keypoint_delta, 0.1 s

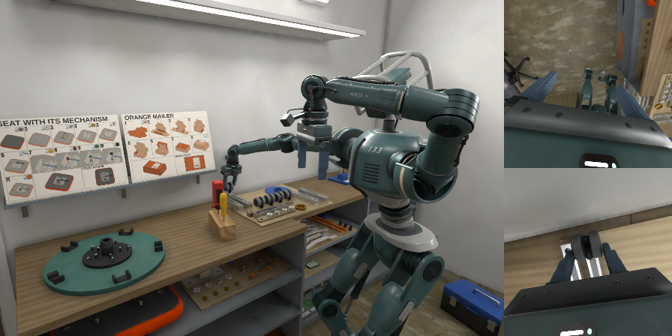R -125 531 1674, -15 97 20, 79 -1 61, 52. L 160 206 792, 0 100 0, -26 0 96, 110. Base. Camera 1408, 0 25 97, 100 -1 0

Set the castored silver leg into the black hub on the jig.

R508473489502500499502500498 L500500500 B500500500
